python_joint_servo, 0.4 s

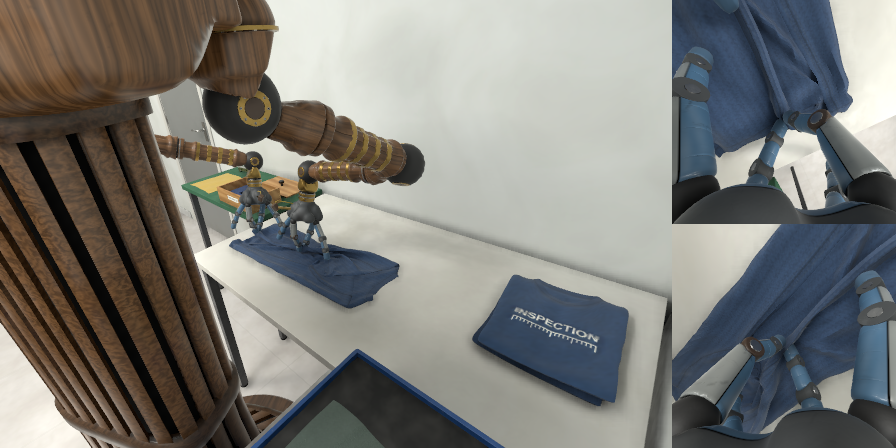R joints 40 64 -107 100 77 -79 84, 537 -74 46, -25 13 -96, 90 -33 -28, 0, tips 0 -9 181, 123 0 174, 1 9 183, -123 0 174. L joints 36 72 -109 81 88 -79 46, 644 179 42, -28 -3 -96, -96 2 28, 0, tips 0 12 180, 123 0 174, -2 -6 182, -124 0 173. Torso joints 445. Base. Camera -422 -579 694, 83 31 -47, 31 -95 -8
right.servo_j([0.696, 1.117, -1.868, 1.743, 1.351, -1.372, 1.464])
right.gripper.move(0.000)
right.move_thumb(0.000, -0.009, 0.181)
right.move_index(0.123, 0.000, 0.174)
right.move_middle(0.001, 0.009, 0.183)
right.move_ring(-0.123, 0.000, 0.174)
left.servo_j([0.630, 1.260, -1.900, 1.411, 1.534, -1.372, 0.798])
left.gripper.move(0.000)
left.move_thumb(0.000, 0.012, 0.180)
left.move_index(0.123, 0.000, 0.174)
left.move_middle(-0.002, -0.006, 0.182)
left.move_ring(-0.124, 0.000, 0.173)
torso.move(0.445)
base.move(0.000, 0.000, 0.000)

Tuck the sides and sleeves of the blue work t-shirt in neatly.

right.servo_j([0.696, 1.111, -1.866, 1.732, 1.366, -1.375, 1.453])
right.gripper.move(0.035)
right.move_thumb(0.000, -0.026, 0.178)
right.move_index(0.146, 0.000, 0.158)
right.move_middle(0.000, 0.026, 0.179)
right.move_ring(-0.146, 0.000, 0.157)
left.servo_j([0.627, 1.251, -1.902, 1.397, 1.541, -1.381, 0.787])
left.gripper.move(0.035)
left.move_thumb(0.000, 0.026, 0.179)
left.move_index(0.146, 0.000, 0.157)
left.move_middle(0.000, -0.027, 0.179)
left.move_ring(-0.146, 0.000, 0.157)
